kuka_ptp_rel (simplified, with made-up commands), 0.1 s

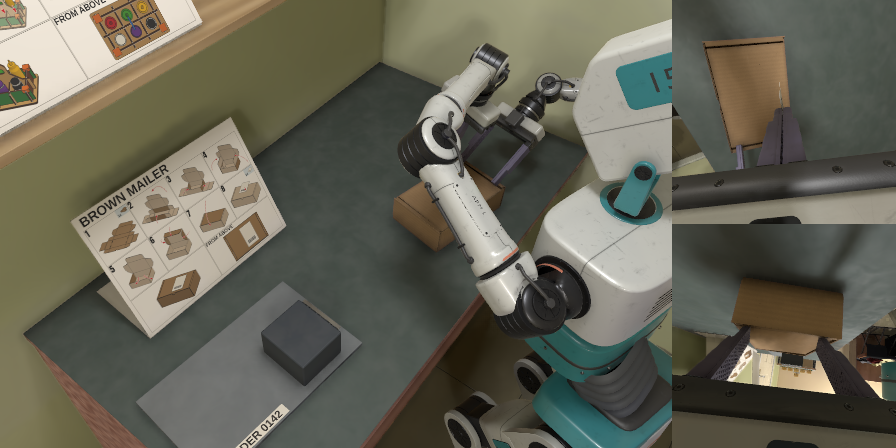R joints 88 55 -98 88 -35 59 -82, 489 -122 86, -5 83 -56, -100 -7 -2, 98. L joints 121 4 -104 76 -71 84 -13, 510 -17 194, 23 4 -97, 96 14 24, 0. Torso joints 271. Base. Camera -247 830 1130, 56 -39 -74, -58 -82 0

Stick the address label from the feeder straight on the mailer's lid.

R: PTP_REL {A1 0.05, A2 -0.01, A3 -0.02, A4 0.08, A5 -0.05, A6 -0.06, A7 0.09}
R: GRIP(97.9)
L: PTP_REL {A1 -0.11, A2 -0.20, A3 -0.01, A4 -0.23, A5 -0.04, A6 -0.07, A7 -0.01}
L: GRIP(0.0)
